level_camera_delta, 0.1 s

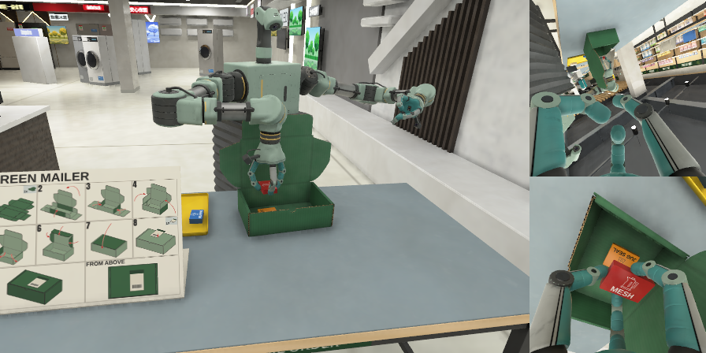R 19 435 943, -1 100 0, -24 0 97, 42, tips 0 -25 144, 27 14 145, -28 15 145. L 524 280 1285, -68 23 -70, 74 16 -66, 9, tips 0 0 147, 16 -10 108, -17 -9 108. Base. Camera 553, 1 39 92, 100 -2 0

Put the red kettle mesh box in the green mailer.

R508500504500499499485t500501500i482498494m519498494 L500500500500500500500i500500500m501500500 B500500500
